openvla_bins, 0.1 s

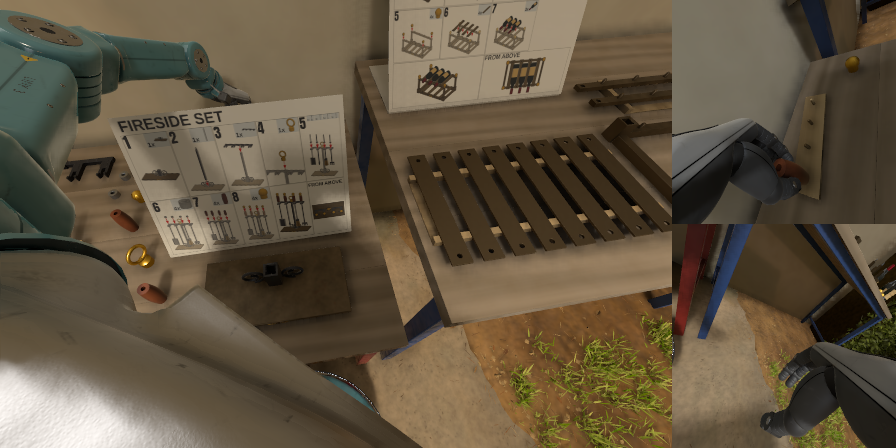R 335 630 416, 0 52 85, 55 -71 44, 50, tips 15 14 125, 21 80 125, 4 79 125. L -262 -264 765, -9 65 75, -43 66 -62, 21, tips 15 -29 124, 21 -65 126, 4 -65 125. Base. Head 33 59. Camera 1202, 0 -52 -85

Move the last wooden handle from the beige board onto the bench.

128 128 128 128 128 128 134 128 128 128 128 128 128 128 128 128 128 123 120 128 128 128 16 128 128 128 128 128 128 128 129 127 128 128 128 128 128
